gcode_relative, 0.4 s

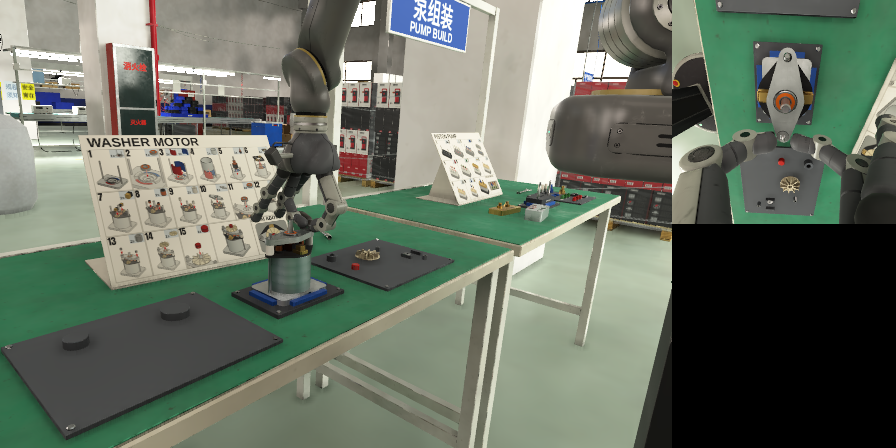R 543 -48 113, -2 0 -100, 95 -33 -2, 15, tips 0 -21 158, 30 118 162, 0 18 160, -30 118 162. Base. Camera 184 688 328, 37 -90 -24, -92 -39 5

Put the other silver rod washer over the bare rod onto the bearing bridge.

G91 G1 X0.1 Y0.1 Z5.9 A0.0 B0.0 C0.0 S15.3
M100 (index) 0.0 4.2 -3.5
M100 (ring) 0.0 5.1 -3.6
